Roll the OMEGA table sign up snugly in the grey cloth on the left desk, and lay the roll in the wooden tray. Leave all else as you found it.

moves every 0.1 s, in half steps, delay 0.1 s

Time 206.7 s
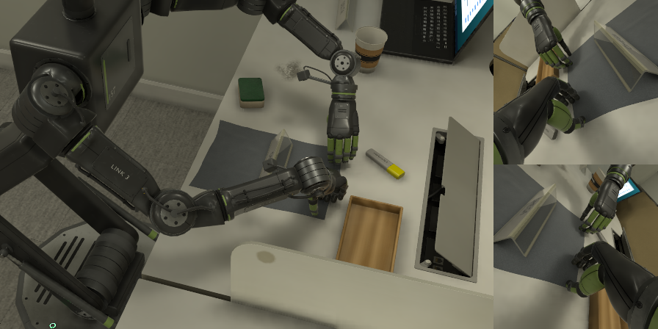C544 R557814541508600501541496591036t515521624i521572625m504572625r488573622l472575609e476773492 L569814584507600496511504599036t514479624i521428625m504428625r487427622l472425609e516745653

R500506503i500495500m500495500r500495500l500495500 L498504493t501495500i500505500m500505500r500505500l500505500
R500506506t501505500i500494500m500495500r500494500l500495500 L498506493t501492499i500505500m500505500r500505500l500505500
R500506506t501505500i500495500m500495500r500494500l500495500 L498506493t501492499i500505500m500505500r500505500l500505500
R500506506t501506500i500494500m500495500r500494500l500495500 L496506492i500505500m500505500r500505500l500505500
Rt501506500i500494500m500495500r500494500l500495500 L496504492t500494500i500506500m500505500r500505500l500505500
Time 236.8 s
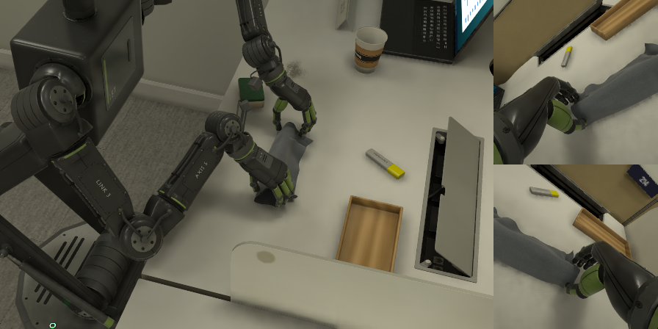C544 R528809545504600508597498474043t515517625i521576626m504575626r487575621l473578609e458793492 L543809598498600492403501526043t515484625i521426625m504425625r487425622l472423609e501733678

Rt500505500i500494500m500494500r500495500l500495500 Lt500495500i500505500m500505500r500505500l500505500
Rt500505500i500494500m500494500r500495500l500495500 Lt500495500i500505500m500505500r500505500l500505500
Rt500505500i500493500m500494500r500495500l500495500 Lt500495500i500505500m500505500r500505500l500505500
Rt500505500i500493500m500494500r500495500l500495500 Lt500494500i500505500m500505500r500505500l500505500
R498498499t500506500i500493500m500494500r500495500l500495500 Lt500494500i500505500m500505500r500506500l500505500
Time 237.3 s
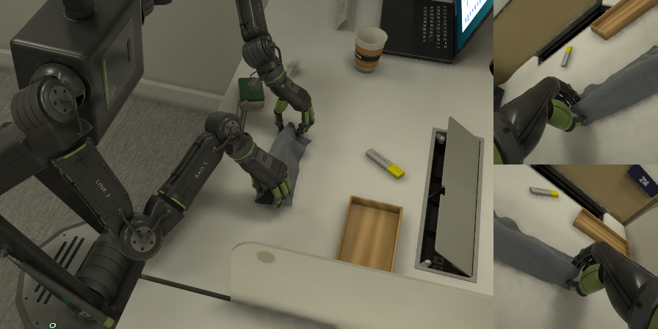C544 R528809545504600508597498474027t515523625i521566626m504565626r487567621l473570609e458793492 L543809598499600491403501526028t515477625i521434625m504433625r487433622l472431609e501733678

Rt500506500i500493500m500494500r500495500l500495500 Lt500494500i500505500m500505500r500506500l500505500
Rt500506500i500493500m500494500r500495500l500495500 Lt500494500i500505500m500505500r500506500l500506500
Rt500506499i500493499m500494499r500495500l500495500 Lt500494500i500505500m500506500r500506500l500506500
Rt500506499i500492499m500494499r500495500l500495500 Lt500494500i500506500m500506500r500506500l501506500
Rt500505500i500493499m500495500r500495500l500495500 Lt500494500i500506500m500506500r500506500l501506500
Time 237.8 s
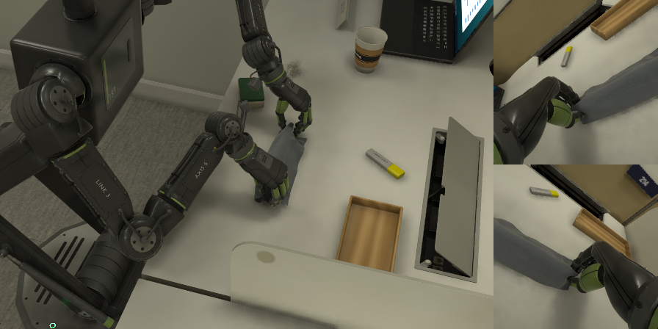C544 R528809545504600508597498474009t515532625i521555626m504556626r487559622l472562609e458793492 L543809598499600491403501526011t515468625i521441626m504441626r487442622l472440609e501733678

Ri500494499m500495500r500495500l500495500 Lt500494500i500506500m500506500r500506500l500506500
Rt500504500i500495499m500495500r500495500l500494500 Lt500494499i500507499m500506499r500506500l500505500
Rt500506500m500495500r500495500l500494500 Lt500493500i500507499m500506500r500505499l500506500
Rt500507500r500495500l500494500 Lt500493499i500506498
Rt500508499r500495500 Lt500492499m500503500
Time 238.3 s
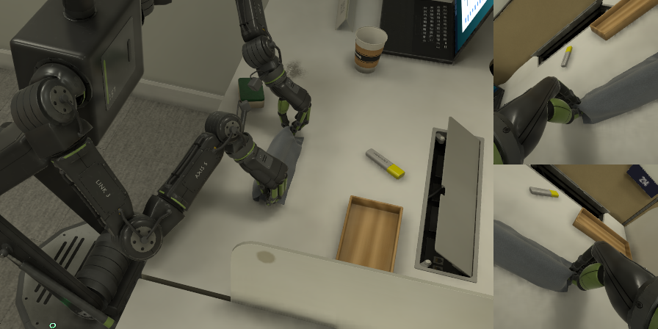C544 R528809545504600508597498474000t515536625i521550626m504548626r487551622l472553609e458793492 L543809598499600491403501526000t515462625i521448626m504451625r487452622l472448610e501733678

Rt500509497i500495498m501497498r500497500 Lt501490497i499506498m500503498
Rt501514495i499491497m501496498 Lt501484495i499509497m501504498
Rt502519493i499489496m501494497 Lt502479492i499511496m501505497
hold
hold
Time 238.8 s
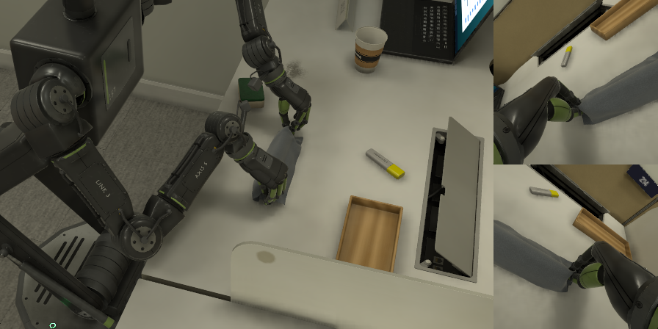C544 R528809545504600508597498474000t515538625i522550626m504548626r487547622l472549609e458793492 L543809598499600492403501526000t515461626i522449626m504452626r487453621l472451609e501733678

Rm500495497
hold
hold
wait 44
R498482499 L498482499e500488503
R498466499e507496501 L498466499e497480503
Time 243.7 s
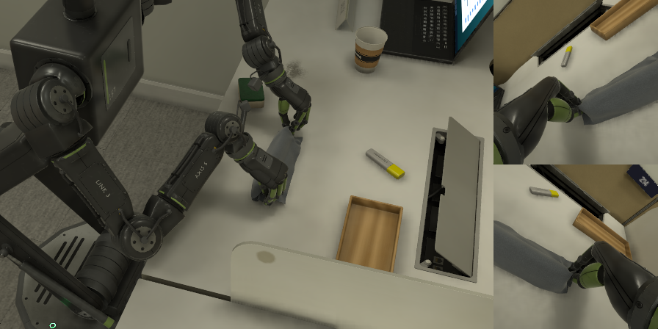C544 R528809544504600508597499474000t515538625i523549625m504547625r487547622l472549609e458793492 L543809598499600492403501526000t515461626i523450626m504452626r487453621l472451609e501733678

R498454499e523482501 L498454499
R500452497e535470490 L498450496
R506448487497502500500e537458481 L506448487498500499500
R514450475494502500500e531462482 L514452475498502496500
R525460461494502500500e523468483 L526460460498502496500
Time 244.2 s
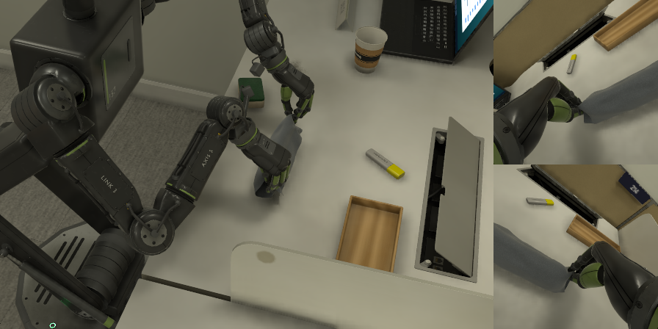C544 R529797543504600507596498473000t515538625i523549625m504547625r487547622l472549609e464786490 L544797596500600491403502526000t515461626i523450626m504452626r487453621l472451609e500728679

R533474449493502502500 L533472449497502497500
R538480443492502501500 L537478445495504496500
R537484445492502501500 L534486445495504493500
R526486457493502499500 L526488457
R517490470496502499500 L517490470498502496500
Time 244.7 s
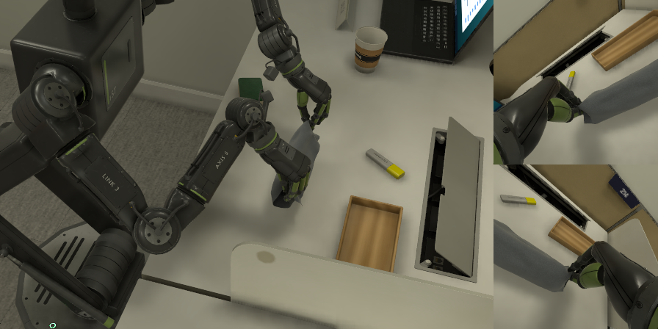C544 R539791529503600499596497472000t515538625i523549625m504547625r487547622l472549609e468779485 L553791582503599487404506529000t515461626i523450626m504452626r487453621l472451609e508725669

R507494485497502500500 L507494485
L501498496498500499500
hold
hold
hold
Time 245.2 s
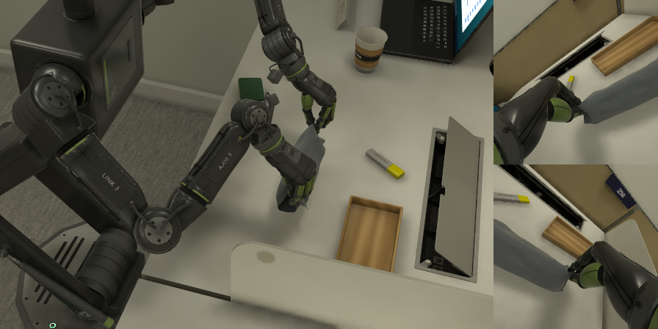C544 R541790526503600497596497471000t515538625i523549625m504547625r487547622l472549609e469777484 L555790580504599486405508529000t515461626i523450626m504452626r487453621l472451609e510725666

hold
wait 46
R509498484497500500500 L507496482498502499500
R521498466494500500500 L518496463497502497500e519494469
R534498445493502499500 L529498444497502495500
R542498428490502499500 L538498430496502492500
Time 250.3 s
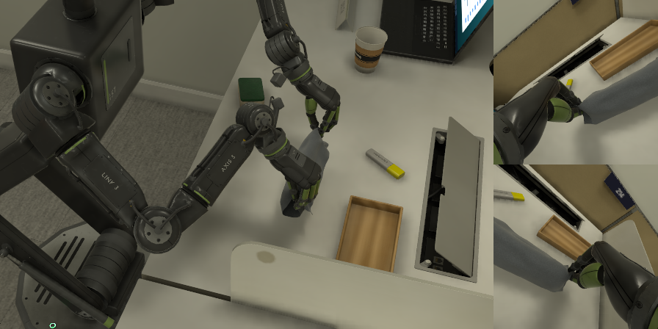C544 R544790521502600494596496471000t515538625i523549625m504547625r487547622l472549609e469776483 L558790575505599485405510530000t515461626i523450626m504452626r487453621l472451609e512725663

R548496422488502498500 L542500423495504493500
R548496422487502500500 L545498423494504492500
R546498424487502500500 L545496423494502492500e524510429
R548498425488502498500 L543496421494502492500e521506423
R549498424488502498500 L545498423495504490500
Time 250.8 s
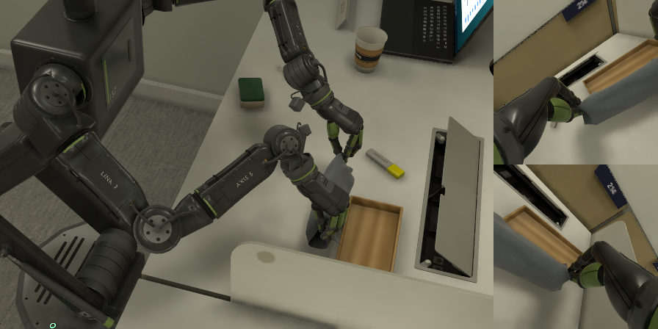C544 R557791500502599483595493470000t515538625i523549625m504547625r487547622l472549609e470770478 L571790553511597480407517532000t515461626i523450626m504452626r487453621l472451609e520727644

R548498425489502501500 L543498424495504490500
R545500431489502501500e517466501 L544502430495502493500
R542508441490502499500 L540510440495502493500
R538522459 L533520458
R529534478497500497500 L528534476
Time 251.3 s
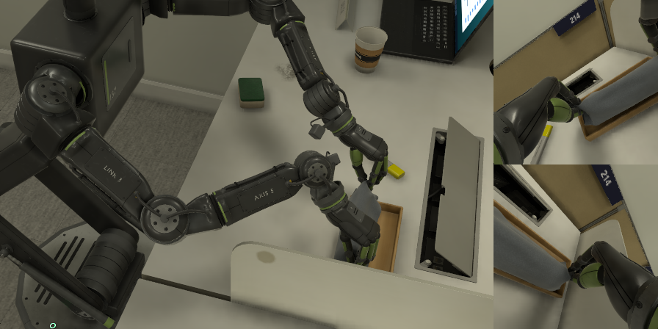C544 R570793480500597474594492468000t515538625i523549625m504547625r487547622l472549609e474762477 L583793534516596476409523534000t515461626i523450626m504452626r487453621l472451609e523732624

R521534491497500497500 L522536490497500497500
R514534499 L515532497
R510530501 L510530501
R507526501 L506528500
R504524501 L506524500
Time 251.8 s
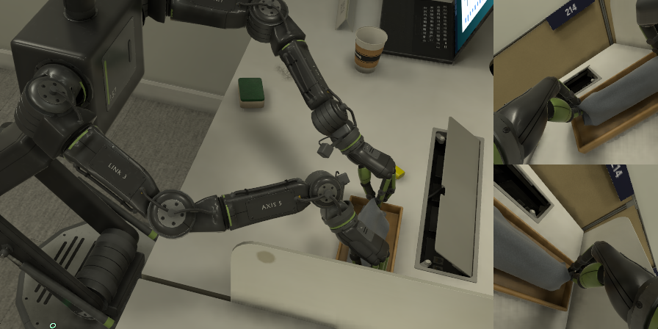C544 R576802478501596473594491468000t515538625i523549625m504547625r487547622l472549609e477763482 L588802531516595475409525534000t515461626i523450626m504452626r487453621l472451609e522740617

R504522501 L504520501
R502512501 L500512500
R499502502
L497498500
hold
Lt502481493i497510496
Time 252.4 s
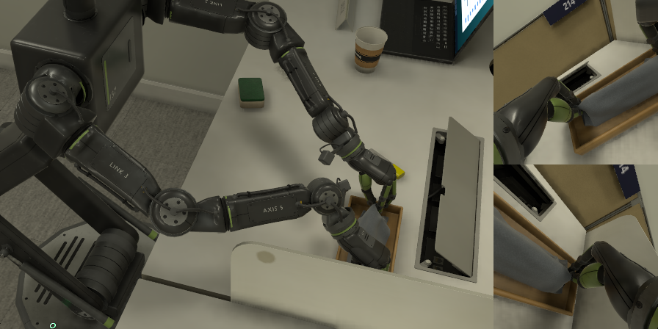C544 R577806477501596473594490468000t515538625i523549625m504547625r487547622l472549609e477764484 L589806531517595475409525534000t515461626i523450626m504452626r487453621l472451609e521743615

Rt501508496i498499499m500504500r499507501l498506501 Lt501490496i498502499m500497499r499493502l499494501
Rt500492499i500514501m500519501r499519501l498516501 Lt500508499i499488502m499484501r499483502l498483501
Rt500480499i499526500m500529502r498527500l500527500 Lt501519499i500478501m500475500r500474501l499476501
Rt501477500i499525499m501521500r501520500 Lt501522499i499473499r500481500l501477499
Ri499515499m501511499r502508499 Li499482497r501492498
Rt500494500i500505499m500504498r502505499l502505499 Lt500507500m500493500r501494499
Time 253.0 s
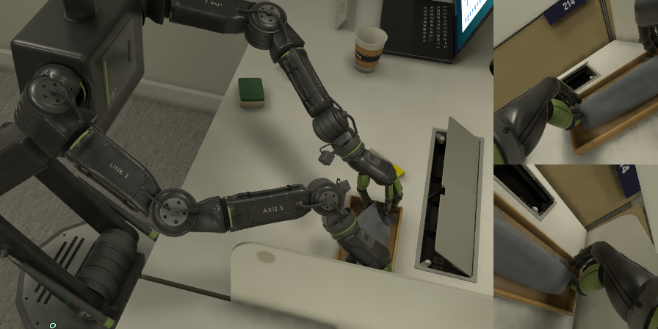C544 R577806478501596473594490468034t515523624i521571626m504572627r486572622l471574610e477764484 L589807531517595475409525534030t515476625i521432627m504430626r487429623l471428611e521743615

R497498500i500501500 Lt500501500i500498500m500496500
Rt500501500m500502500
hold
hold
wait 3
R499494502 L499494502
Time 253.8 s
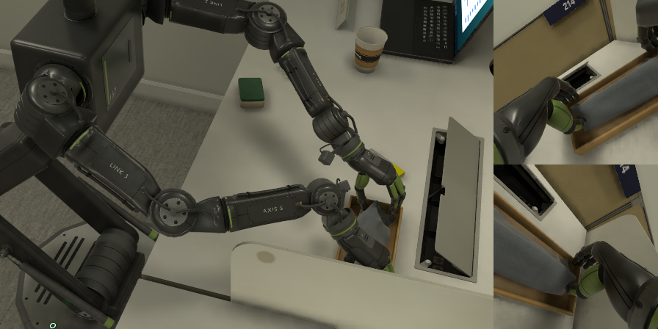C544 R577806478501596473594490468044t515517624i521576625m504577625r488577621l473579609e477764484 L589806531517595475409525534044t515483624i521423625m504424625r488423622l472422609e521743615

R499478502 L499478502e501482498
R497458500 L497458503
R496444499 L496444505
R493438502 L492440506
R481434510 L483436514
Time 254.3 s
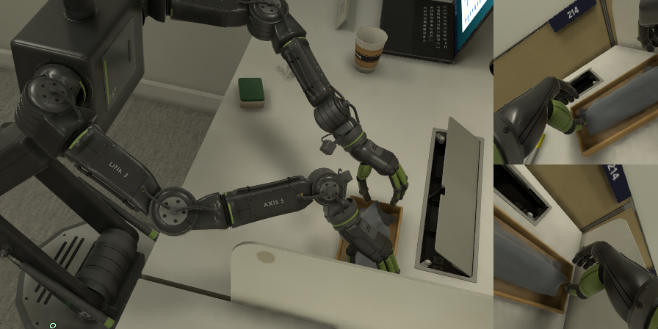C544 R577797477501596473594490468044t515517624i521576625m504577625r488577621l473579609e478762482 L589797531517595475409525534044t515483624i521423625m504424625r488423622l472422609e522738616

R463436521e501494490 L468436528e502454544
R445444534e482502472 L448444545
R430452545e477504465 L431452557
R422462552 L424462562
R426464550 L430462558
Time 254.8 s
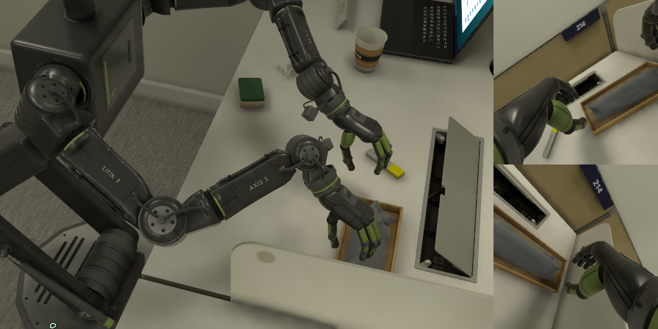C544 R564782486502596473594489469044t515517624i521576625m504577625r488577621l473579609e474761476 L577783542518595475409526534044t515483624i521423625m504424625r488423622l472422609e522727632

R442474537 L443474546e486478554
R461484524 L461482530
R480492512 L480492514
hold
hold
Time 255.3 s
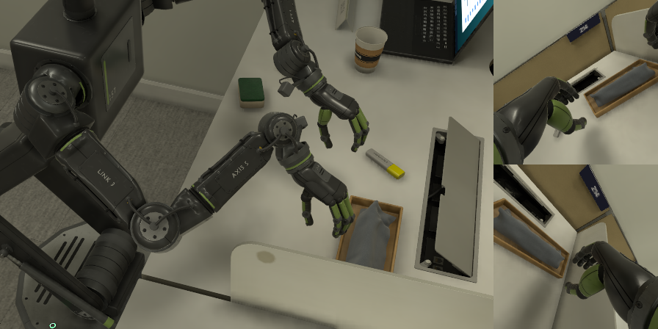C544 R552778493501596473594490469044t515517624i521576625m504577625r488577621l473579609e471763473 L566777551517595475409525534044t515483624i521423625m504424625r488423622l472422609e519723646

R499498502
hold
hold
R497498503 L499498502
hold
hold
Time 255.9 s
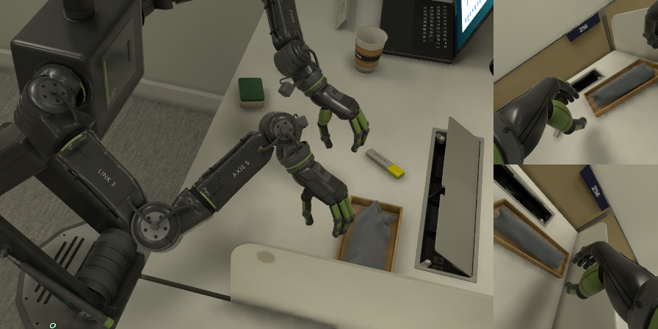C544 R552778493501596473594490469044t515517624i521576625m504577625r488577621l473579609e471763473 L566777551517595475409525534044t515483624i521423625m504424625r488423622l472422609e519722646

hold
hold
hold
hold
hold
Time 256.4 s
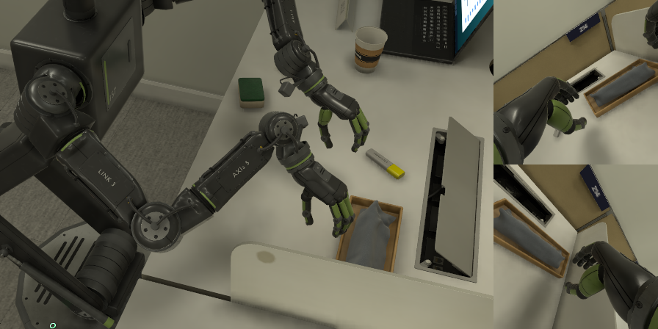C544 R552778493501596473594490469044t515517624i521576625m504577625r488577621l473579609e471763473 L566778551517595475409525534044t515483624i521423625m504424625r488423622l472422609e519723646

hold
hold
hold
hold
hold
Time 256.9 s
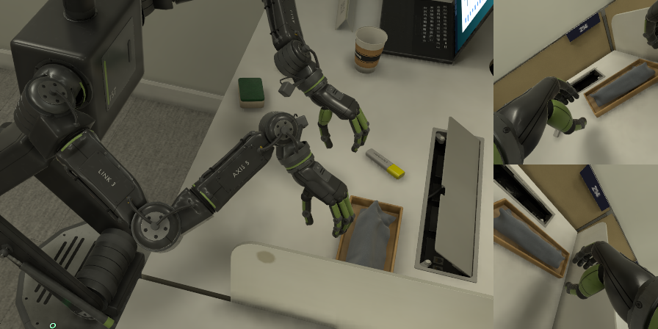C544 R552778493501596473594490469044t515517624i521576625m504577625r488577621l473579609e471763473 L566778551517595475409525534044t515483624i521423625m504424625r488423622l472422609e519723646

done
